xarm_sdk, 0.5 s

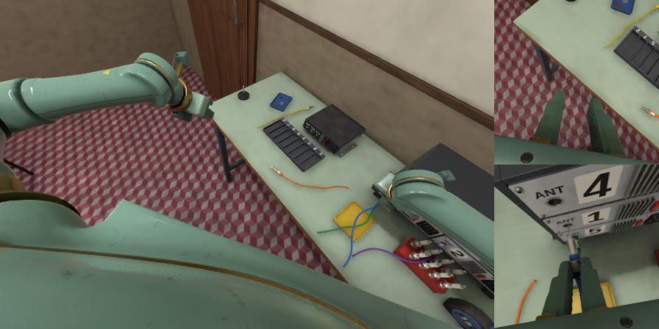R 440 -310 910, 42 -30 -86, -59 -81 0, 11. L 455 276 1044, 56 -6 -83, -11 -99 0, 27. Base. Camera 107 23 1431, 49 17 -86, 33 -94 0
right.set_servo_cartesian([439.8, -309.7, 909.5, -180.0, -30.9, -35.9])
right.set_gripper_position(81)
left.set_servo_cartesian([454.5, 276.3, 1044.3, 179.9, -34.1, -6.0])
left.set_gripper_position(210)
base.move(0.0, 0.0, 0.0)

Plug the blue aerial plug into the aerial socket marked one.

right.set_servo_cartesian([450.3, -316.8, 909.6, -180.3, -31.3, -35.8])
right.set_gripper_position(4)
left.set_servo_cartesian([454.6, 276.4, 1044.3, 179.9, -34.1, -6.0])
base.move(0.0, -0.1, 0.0)
